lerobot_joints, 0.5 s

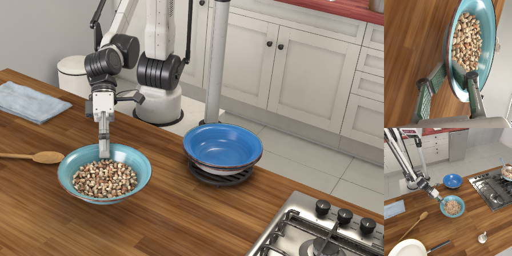R joints -15 0 125 26 47 54, 599 235 100, 58 49 -65, 50 42 76, 6. Torso joints 179. Base. Camera 1388 941 834, -74 -43 -52, -53 84 6
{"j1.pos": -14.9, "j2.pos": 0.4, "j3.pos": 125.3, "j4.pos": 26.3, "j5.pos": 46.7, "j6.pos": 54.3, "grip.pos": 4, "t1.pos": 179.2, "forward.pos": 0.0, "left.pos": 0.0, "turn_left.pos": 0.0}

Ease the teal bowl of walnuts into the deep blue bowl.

{"j1.pos": -18.5, "j2.pos": -7.9, "j3.pos": 121.0, "j4.pos": 28.2, "j5.pos": 45.4, "j6.pos": 52.7, "grip.pos": 0, "t1.pos": 179.4, "forward.pos": 0.0, "left.pos": 0.2, "turn_left.pos": 0.0}
